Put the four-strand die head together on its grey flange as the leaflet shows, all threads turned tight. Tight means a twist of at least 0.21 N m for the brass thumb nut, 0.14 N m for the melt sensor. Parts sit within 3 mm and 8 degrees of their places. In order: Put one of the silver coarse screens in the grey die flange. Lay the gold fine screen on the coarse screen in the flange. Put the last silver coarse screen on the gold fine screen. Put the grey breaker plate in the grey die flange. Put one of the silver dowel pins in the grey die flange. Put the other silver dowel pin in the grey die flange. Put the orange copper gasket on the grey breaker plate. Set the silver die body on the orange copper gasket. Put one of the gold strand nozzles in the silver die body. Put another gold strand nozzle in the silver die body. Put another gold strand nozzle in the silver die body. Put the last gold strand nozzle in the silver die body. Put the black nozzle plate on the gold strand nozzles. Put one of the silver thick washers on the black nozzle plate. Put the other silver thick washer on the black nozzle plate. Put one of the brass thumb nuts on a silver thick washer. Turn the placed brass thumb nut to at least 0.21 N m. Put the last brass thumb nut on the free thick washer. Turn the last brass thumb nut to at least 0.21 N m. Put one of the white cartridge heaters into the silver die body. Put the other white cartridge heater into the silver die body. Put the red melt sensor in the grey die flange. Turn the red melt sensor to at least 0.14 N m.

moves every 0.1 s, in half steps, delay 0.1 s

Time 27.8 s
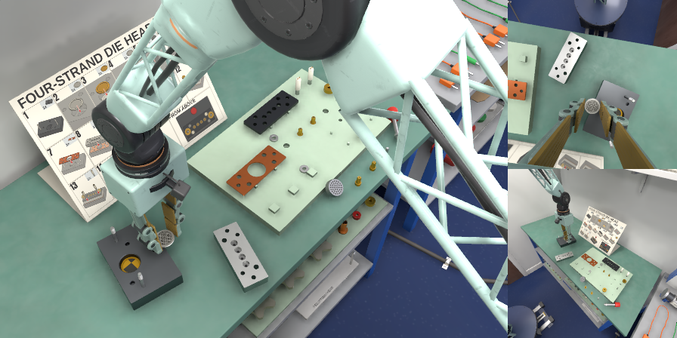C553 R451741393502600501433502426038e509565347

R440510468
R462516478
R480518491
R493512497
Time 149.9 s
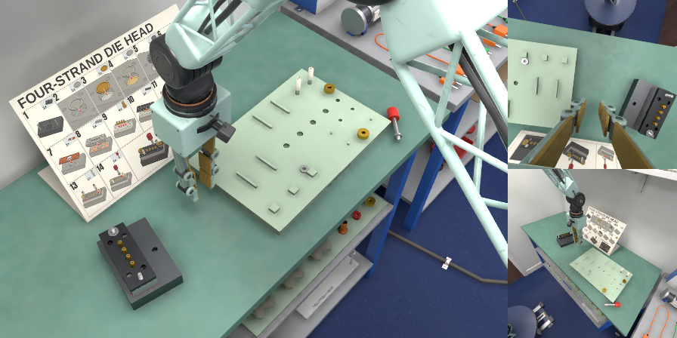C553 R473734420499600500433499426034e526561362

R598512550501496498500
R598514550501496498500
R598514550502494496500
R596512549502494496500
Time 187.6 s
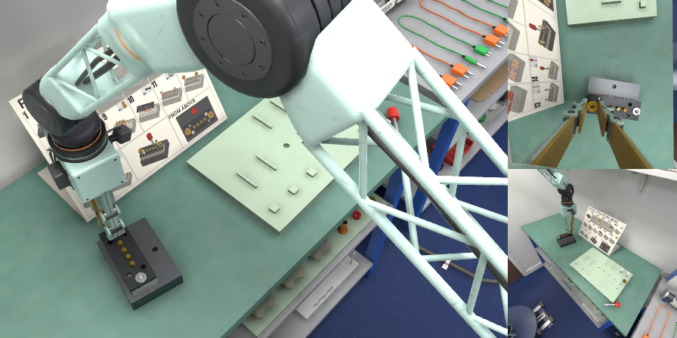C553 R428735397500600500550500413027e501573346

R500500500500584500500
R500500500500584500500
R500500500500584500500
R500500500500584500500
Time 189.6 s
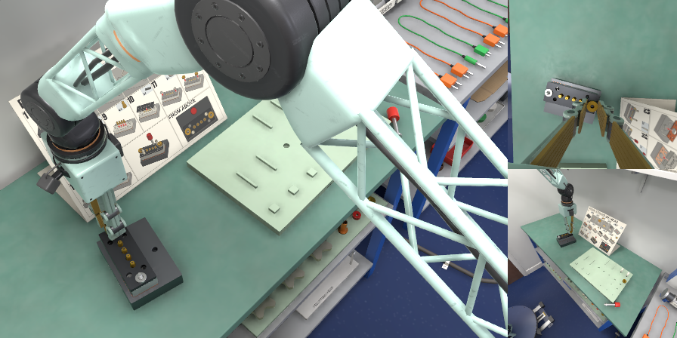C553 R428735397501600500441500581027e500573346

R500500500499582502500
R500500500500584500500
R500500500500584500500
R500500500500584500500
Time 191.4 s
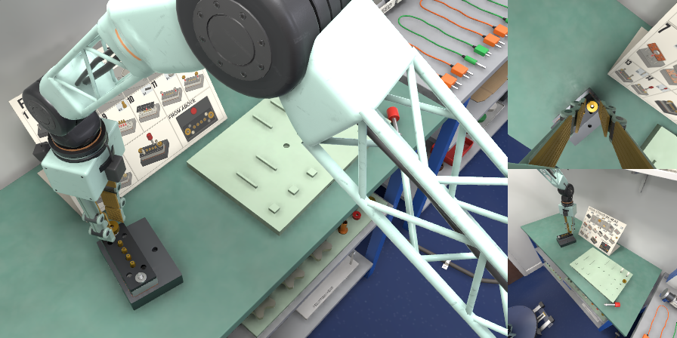C553 R428735398500600500522500597035e501573347

R500498500500416500500
R500500500500416500500
R500502500500416500500
R500500500500416500500
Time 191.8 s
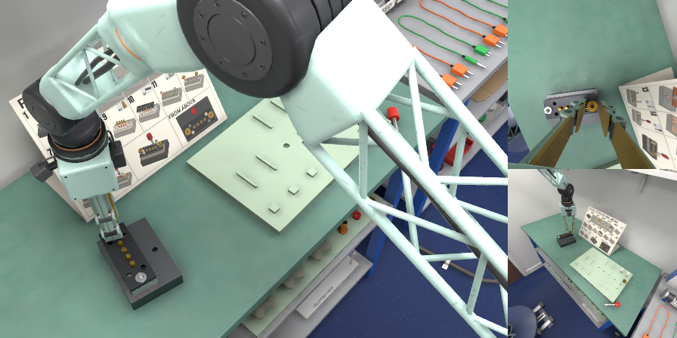C553 R428735398500600500463500593035e501573346

R500500500500416500500
R500500500500416500500
R500500500500416500500
R500500500500416500500
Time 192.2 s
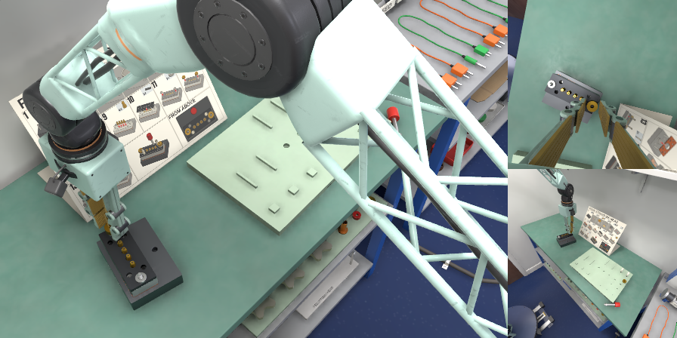C553 R428735398500600500417500555035e501573346

R500500500500416500500
R500500500500416500500
R500500500500416500500
R500500500500416500500
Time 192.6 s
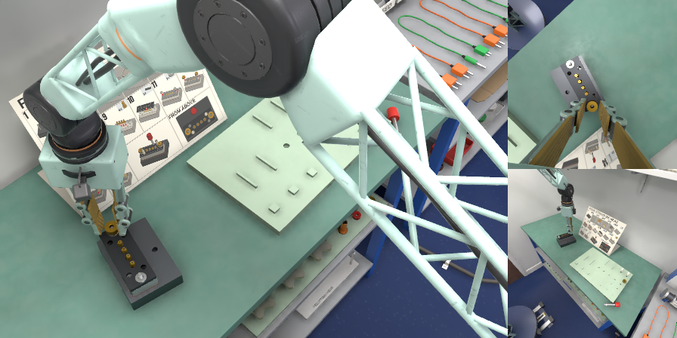C553 R428735397500600500400500498035e501572346

R500500500501416498500
R500500500501416498500
R501500498500418500500
R502500501500418500500
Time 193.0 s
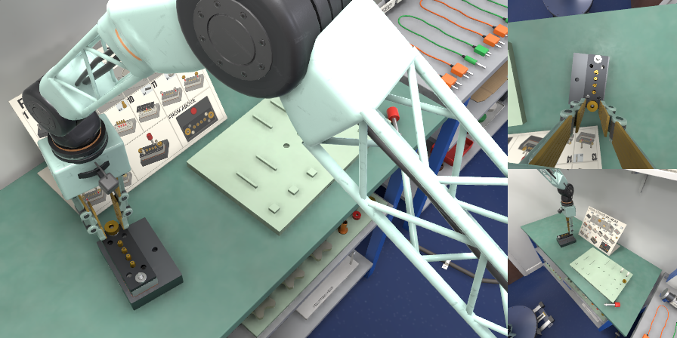C553 R428735397500600500419500441035e501573346

R502500501500416500500
R500500500500416500500
R500500500500416500500
R500498500500416500500
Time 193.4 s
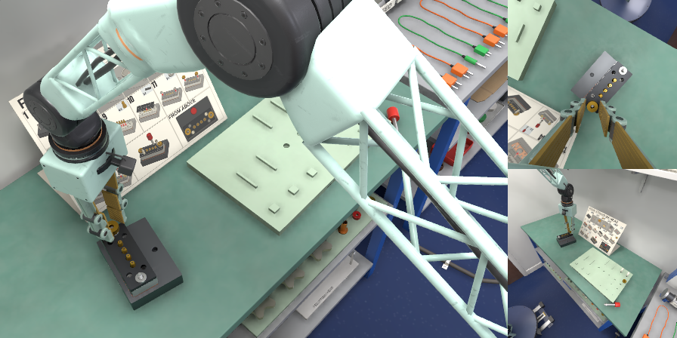C553 R428735397500600500467500406035e501572346

R500500500500416500500
R500502500500418500500
R500500500500416500500
R500500500501416498500
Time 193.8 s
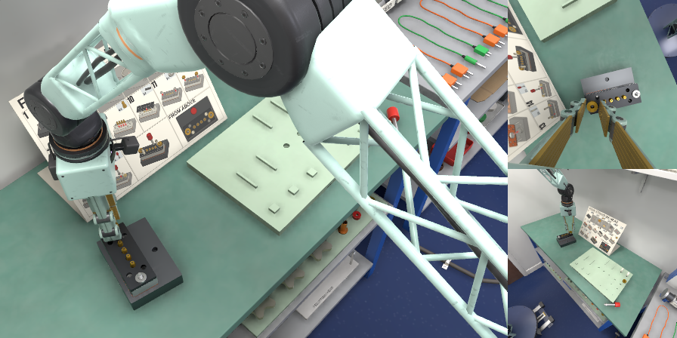C553 R428735397500600500527500404035e501572347

R500500500501416498500
R498500499500416500500
R500500500500416500500
R500500500500418500500
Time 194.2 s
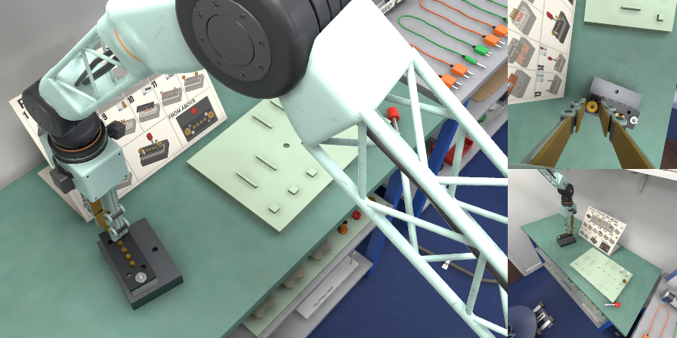C553 R428735397500600500577500436035e500573346

R500500500500416500500
R500500500500416500500
R500500500500416500500
R500500500500418500500
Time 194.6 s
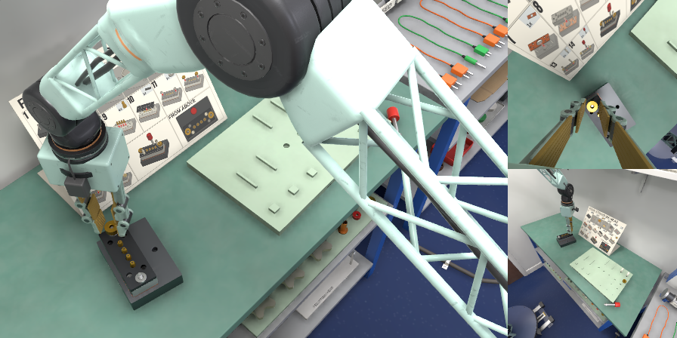C553 R428735398500600500600500492035e501572346

R500500500500422500500
R500500500500450500500
R500500500
R500500500500498500500
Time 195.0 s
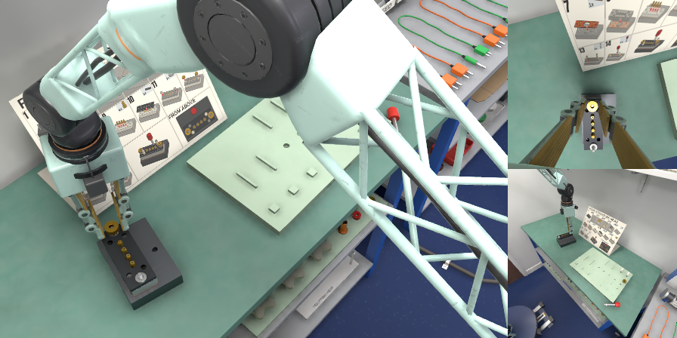C553 R428735397500600500591500542035e501572346

R500500500500502500465
R500500500
R500500500500500500500
hold
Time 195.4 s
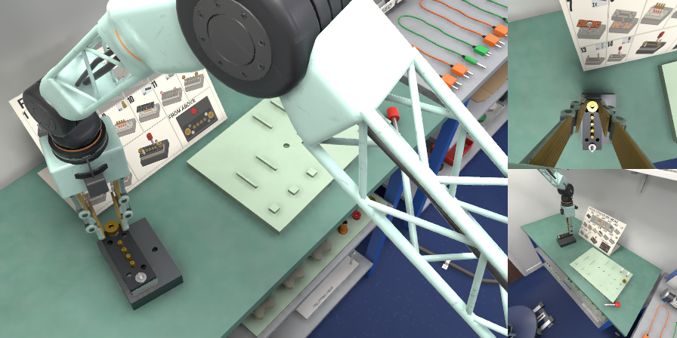C553 R428735397500600500590500543032e501572346

hold
hold
R500500500500506500500
R500500500500534500500
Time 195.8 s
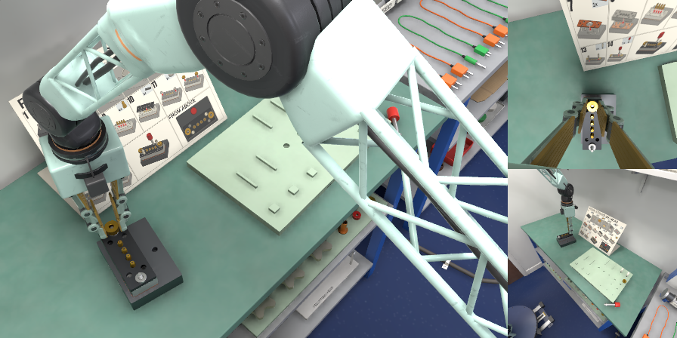C553 R428735397500600500590500543027e501572346

R500500500500564500500
R500500500500582500500
R500500500500584500500
R500500500500584500500
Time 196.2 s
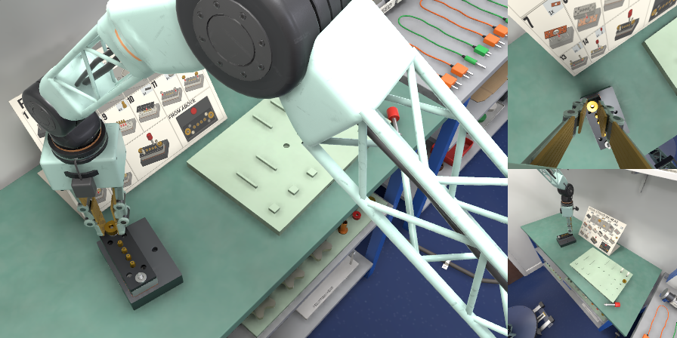C553 R428735397500600500600500498027e501573346

R500500500500584500500
R500500500500584500500
R500500500500584500500
R500500500500584500500
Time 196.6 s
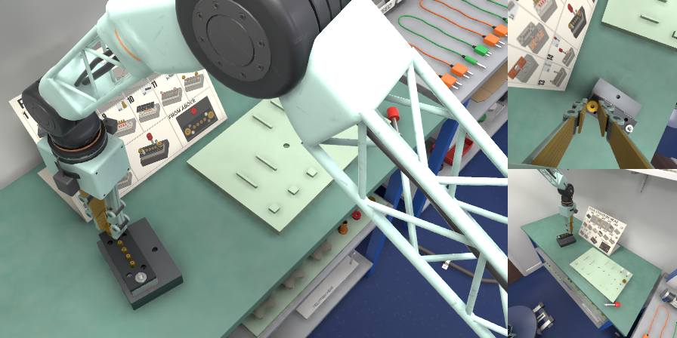C553 R428735397500600500581500442027e500573346

R500500500500584500500
R500500500500584500500
R500500500502584501500
R500500500502584501500
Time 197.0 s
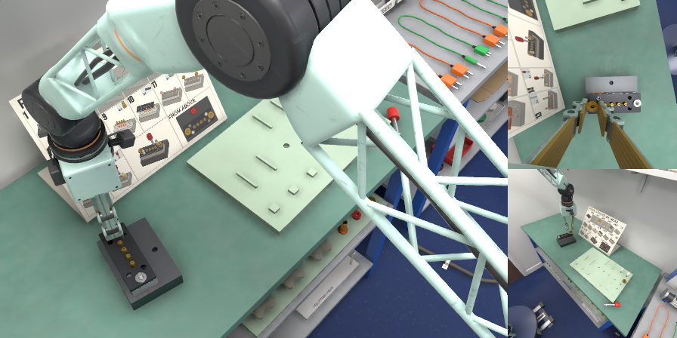C553 R428735397500600500533500406027e500573347

R500500500500584500500
R500500500500584500500
R500500500500584500500
R500500500499584502500
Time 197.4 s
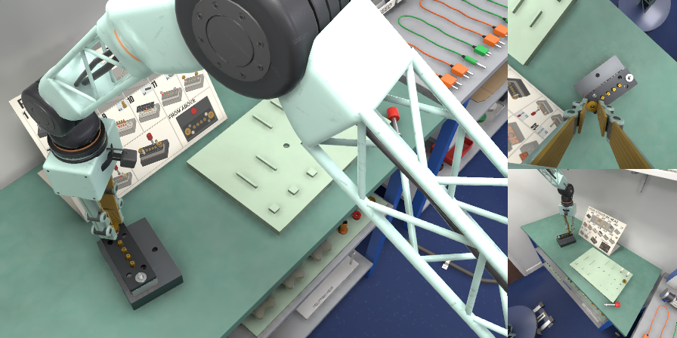C553 R428736397500600500473500404027e500573346

R500500500500584500500
R500500500500582500500
R500500500500584500500
R500500500502584501500
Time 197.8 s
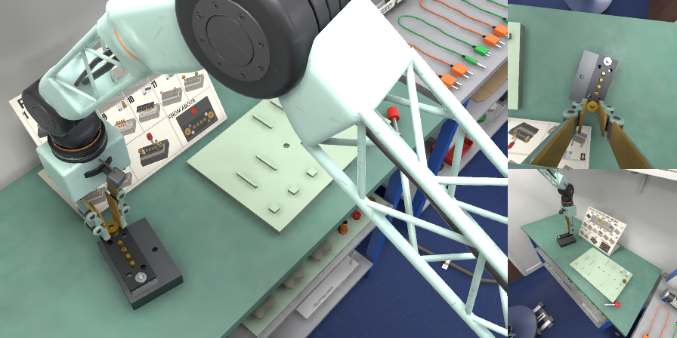C553 R428736397500600500423500436027e500573347

R500500500500584500500
R500500500500584500500
R500500500499584502500
R500500500502584501500
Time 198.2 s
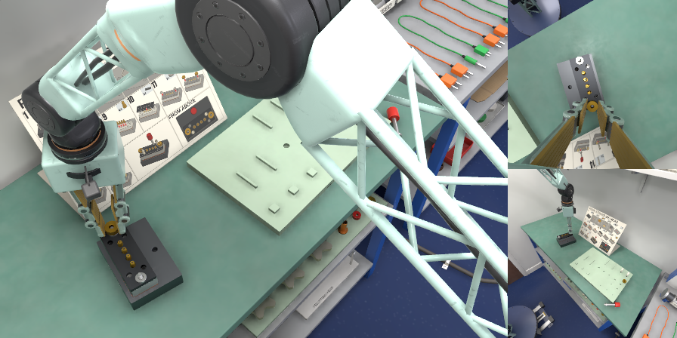C553 R428736397500600500400501492027e500573346

R500500500500582500500
R500500500499584502500
R500500500499584502500
R500500500500584500500
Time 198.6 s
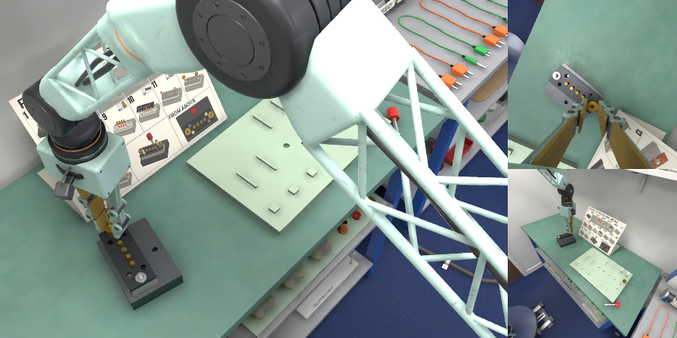C553 R428736397500600500413500550027e500573346

R500500500500584500500
R500500500500582500500
R500500500499584502500
R500500500500584500500
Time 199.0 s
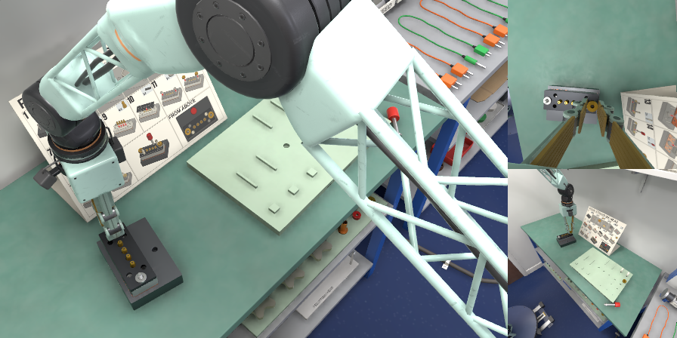C553 R428736397500600500457500590027e500573347

R500500500500584500500
R500500500500584500500
R500500500502584501500
R500500500502562501500
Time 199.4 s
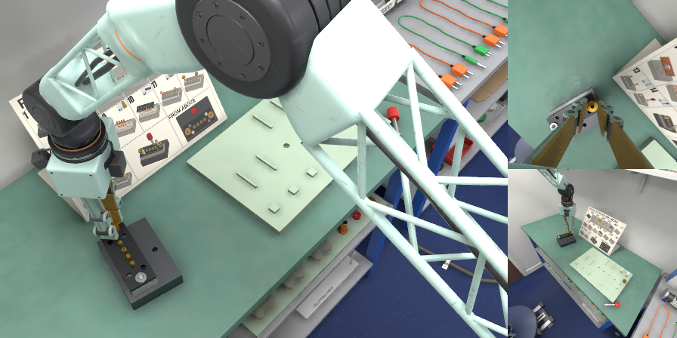C553 R428736397500600500516500599027e500573347

R500500500500530500500
hold
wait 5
R500502500500500500510
R500502500500500500508
